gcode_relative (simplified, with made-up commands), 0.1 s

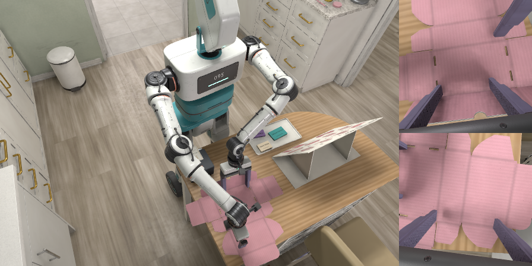R 625 -209 37, -4 11 -99, 98 -20 -6, 127. L 473 -88 22, 28 -5 -96, -19 -98 0, 104. Base. Camera 834 -520 1183, -50 31 -81, 52 85 1

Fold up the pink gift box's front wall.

T1 G91 G1 X-0.2 Y0.6 Z0.0 A0.1 B0.1 C-0.5 S127.2
T2 G91 G1 X-9.0 Y-0.8 Z0.2 A0.0 B0.2 C1.9 S104.3
